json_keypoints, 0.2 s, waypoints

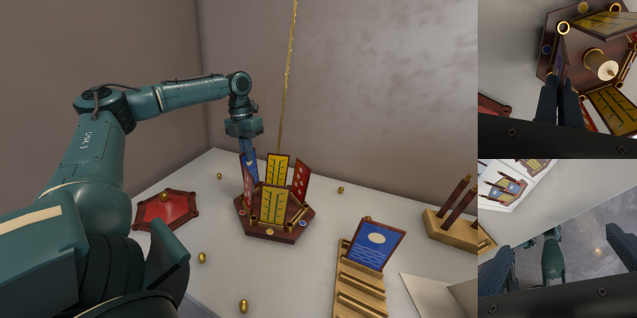R 341 -230 178, 0 0 -100, 0 -100 0, 110. L 462 394 162, 3 -18 -98, 3 -98 18, 4. Base. Head 45 29. Camera 94 64 431, 62 62 -49, 71 -71 0
{"right": {"points": [341.4, -229.7, 298.1, 340.8, -165.1, 177.9, 340.8, -295.1, 178.3]}, "left": {"points": [458.6, 416.2, 279.5, 462.8, 382.4, 163.8, 462.1, 406.3, 159.3]}, "base": [0.0, 0.0, 0.000], "head": [0.784, 0.510]}

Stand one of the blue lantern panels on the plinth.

{"right": {"points": [341.4, -229.5, 298.3, 340.9, -165.0, 178.1, 340.9, -295.0, 178.6]}, "left": {"points": [459.2, 418.3, 276.4, 462.7, 385.6, 160.6, 462.1, 405.6, 156.7]}, "base": [-0.1, 0.0, 0.000]}
